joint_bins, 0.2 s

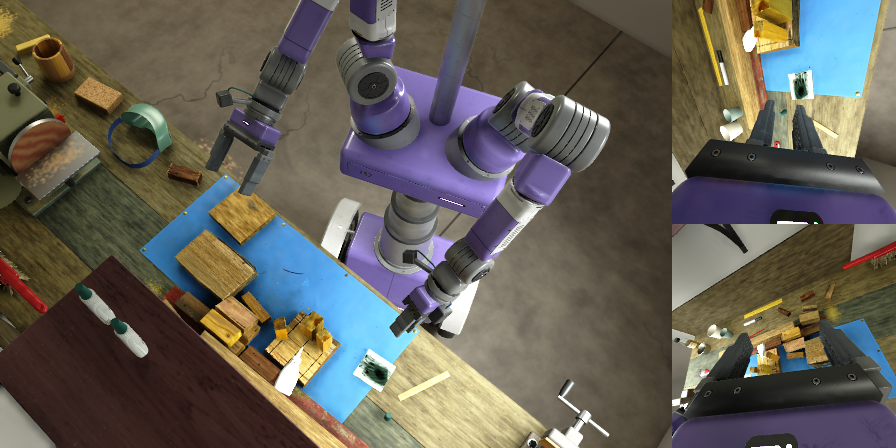R joints 54 -24 28 146 -44 -12 -132, 386 -326 398, 81 -19 -55, -38 -88 -27, 94. L joints -13 35 -12 126 143 11 -90, 478 76 183, 47 -33 -82, -65 51 -57, 28. Torso joints 324. Camera 902 66 1424, -43 -14 -89, -35 94 2

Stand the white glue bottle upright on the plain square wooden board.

128 128 128 128 128 128 128 255 105 149 121 103 117 111 116 75 128
